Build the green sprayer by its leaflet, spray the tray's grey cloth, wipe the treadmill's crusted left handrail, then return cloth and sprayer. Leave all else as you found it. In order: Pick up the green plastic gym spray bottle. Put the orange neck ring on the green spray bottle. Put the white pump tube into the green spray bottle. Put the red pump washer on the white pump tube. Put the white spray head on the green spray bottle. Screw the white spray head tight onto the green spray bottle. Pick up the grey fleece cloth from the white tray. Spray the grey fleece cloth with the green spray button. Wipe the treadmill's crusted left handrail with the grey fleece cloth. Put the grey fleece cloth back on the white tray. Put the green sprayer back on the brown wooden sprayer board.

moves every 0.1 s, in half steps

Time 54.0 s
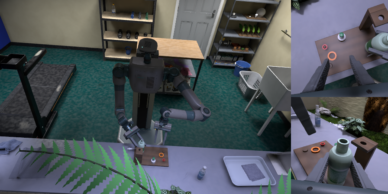C541 R516825473564538433427500431053e461842590 L551817477492594466402499521056e635770520

R400480538 L547610504497490501500
R392484528500502500500e423500524 L547606504498490499500
R386486522500502500500 L534574503
R384486521500504500500
R383486520
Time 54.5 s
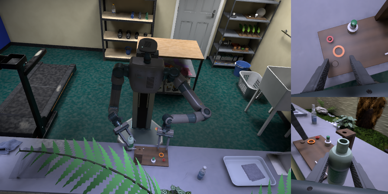C541 R494822479562538432426500433053e444842595 L558834477494593465401500516056e641779529

R383488520500504500500
R384486518e419486527
R386486520498504499500 L499498502
R386486520
R384486518500504500500
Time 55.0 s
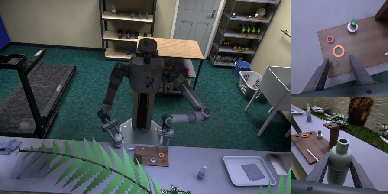C541 R470820483561538430425500434053e427839602 L558834477494593465401500516056e641779529

R384486518500504500500
R390486520
R422488514
hold
hold
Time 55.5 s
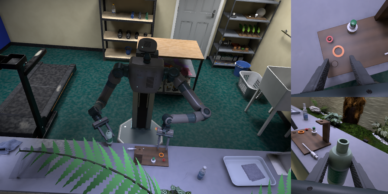C541 R452818486560538429424500435053e413834607 L558834478494593465401500516056e641779529

hold
R499498502
hold
L499508494
L498524480
L497540467499498502500
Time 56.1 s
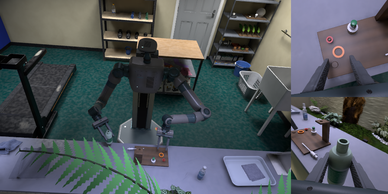C541 R452818486560538429424500436053e413834608 L558836476494593465401500516056e641779529

L497548460
L496544462
L498534470
L497522482
hold
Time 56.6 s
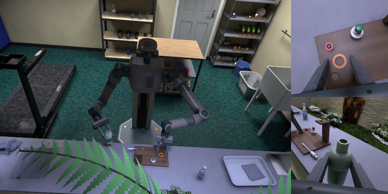C541 R452818485560538429424500436053e413834608 L557844469494593465401500515056e638783529

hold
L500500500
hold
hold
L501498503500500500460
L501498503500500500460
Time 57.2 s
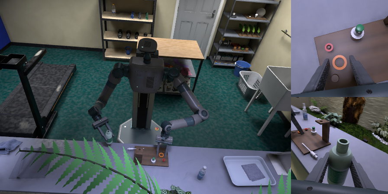C541 R452818485560538429424500436053e413834608 L557845468494593464401500515041e637783529

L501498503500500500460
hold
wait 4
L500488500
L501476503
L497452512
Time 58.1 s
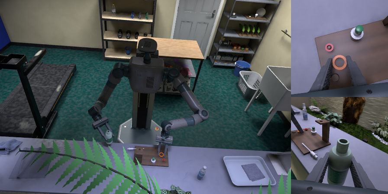C541 R452818485560538429424500436053e413834608 L557843469494593465401499515038e638783529

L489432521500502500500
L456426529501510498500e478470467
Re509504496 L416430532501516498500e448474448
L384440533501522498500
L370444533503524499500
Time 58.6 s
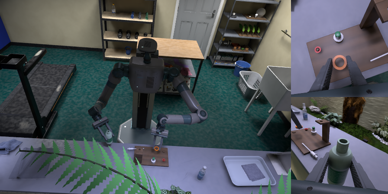C541 R452818485560538429423500436053e414834607 L543829474492593465403500524038e632778522

L365446533503526499500
L364446534503528499500
L365446533503528499500
L364446532502528501500
L365446533500526500500
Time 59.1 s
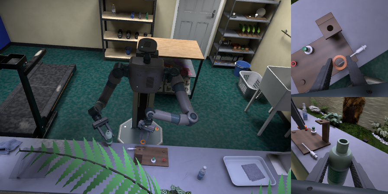C541 R452818485560538429423500436053e414834607 L515818481486594469410500543038e609775510

L365446533499526502500
L365446533499526502500
L365446533499526502500
L365446533499526502500
L365446533499526502500
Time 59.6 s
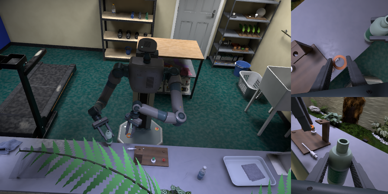C541 R452818485560538429423500436053e414834607 L486808488480594472419500559038e583768503

L365446533499526502500
L365444533498528503500
L367444534498528503500
L375448532496526502500
L411462524
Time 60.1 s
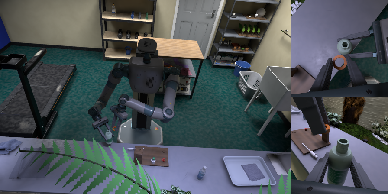C541 R452818485560538429423500436053e414834607 L458797494475594476432500573038e558759503

hold
hold
L499496502501502503500
L502498501
hold
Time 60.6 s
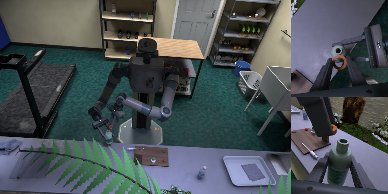C541 R452818485560538429424500436053e414834607 L454795495473593476434500575038e553757503

hold
L496498495
L489500488
L479502477
L471506472
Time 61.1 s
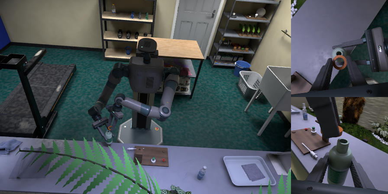C541 R452818485560538429423500436053e414834607 L452796493473593477434500575038e552757504

L472510473
L478516479
L489520488
L496524495
L500524500
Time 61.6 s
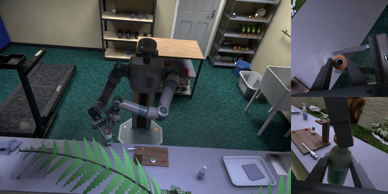C541 R452818485560538429424500436053e414834607 L448800489473593476434500575038e548758505

L502526501
L503526502
L503526502
L503518502
L503508502500500500514
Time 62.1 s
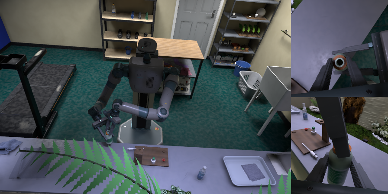C541 R452818485560538429424500436053e414834607 L448806489473593476434500575038e549761505

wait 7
L503496502
hold
L503496502
hold
hold
L504482505
L507464507
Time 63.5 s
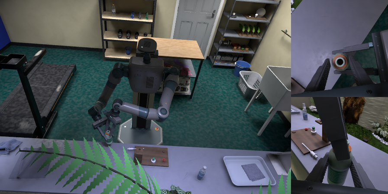C541 R452818485560538429424500436053e414834607 L448805489473593476434500575052e549761505

L513440513
L519428515498500499497
L531438510500508496500
L548462502502518489496
L565500494505530484500
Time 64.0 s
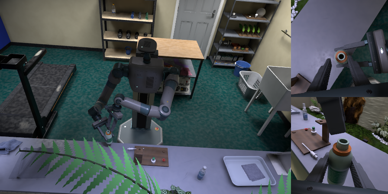C541 R452818486560538429424500436053e414834607 L453794491474594477437502577045e552754503

L578530486505538482495
L585556483506542480500
L587574482507544481496
L585590483507544481500
L585606483509544482497
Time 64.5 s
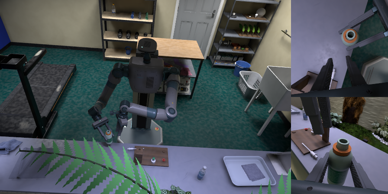C541 R452818485560538429424500436053e414834607 L469805487482598487462505593036e564757501

L581616485510542485500
L576622485509538487497
L573624485508536488500e541560514
L565620487506534490500
L548586492505524492500
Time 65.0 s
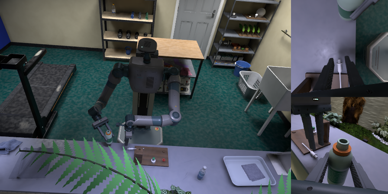C541 R452818485560538429424500436053e414834607 L485831483490599498490501600030e575768503

L525544497
hold
L503502502500500500500
L502498501
hold
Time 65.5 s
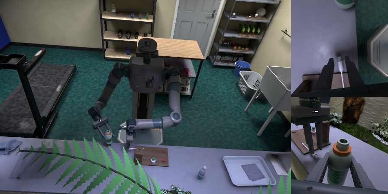C541 R452818485560538429424500436053e414834607 L488837482492600499496500600030e576770504

L500508500
L497526501
L496544502
L494550501501502503500
L496546500
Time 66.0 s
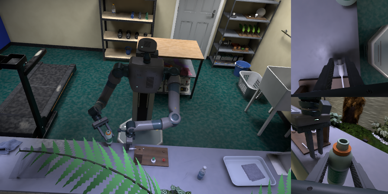C541 R452818485560538429424500436053e414834607 L487844482491600500496500600030e575773505

L497538501
L499526502
hold
hold
hold
hold
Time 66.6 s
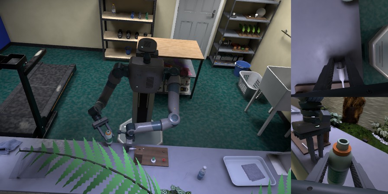C541 R452818485560538429424500436053e414834607 L487848482491600500497500600030e574776506

L501498503500500500470
hold
hold
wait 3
L502490501
L502478501
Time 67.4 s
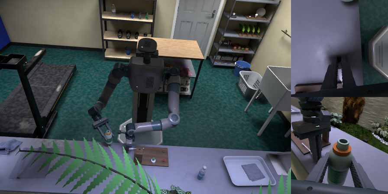C541 R452818485560538429424500436053e414834607 L486848482491600500497500600011e574776506

L503450502499500502500
L501426503497498505500
L486408503493496519500
L471400505487492535500
L454396506483490549500
